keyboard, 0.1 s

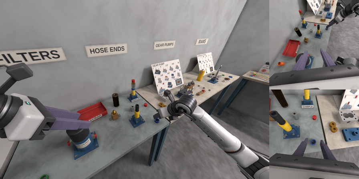R 162 459 400, -16 84 51, 96 0 30, 56. L -192 265 210, 33 79 51, 84 0 -55, 56. Base. Camera 1329, 0 54 84, 100 0 0

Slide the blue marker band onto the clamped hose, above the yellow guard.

R> a1 f8 w2
